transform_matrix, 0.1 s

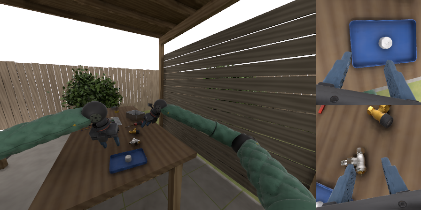R 870 -212 142, 49 39 -78, 51 -86 -11, 43. L 681 11 147, 32 -20 -93, -26 -96 11, 54. Camera 150 -35 459, 91 -35 -22, -36 -93 0
right matrix: 0.711 0.506 0.489 0.870 0.344 -0.856 0.386 -0.212 0.614 -0.106 -0.782 0.142; gripper: 0.043
left matrix: 0.911 -0.262 0.320 0.681 -0.207 -0.958 -0.198 0.011 0.358 0.114 -0.927 0.147; gripper: 0.054

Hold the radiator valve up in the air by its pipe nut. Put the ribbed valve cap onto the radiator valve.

right matrix: 0.773 0.450 0.447 0.887 0.349 -0.891 0.291 -0.175 0.529 -0.069 -0.846 0.120
left matrix: 0.960 -0.204 0.194 0.691 -0.184 -0.976 -0.114 -0.017 0.213 0.074 -0.974 0.128
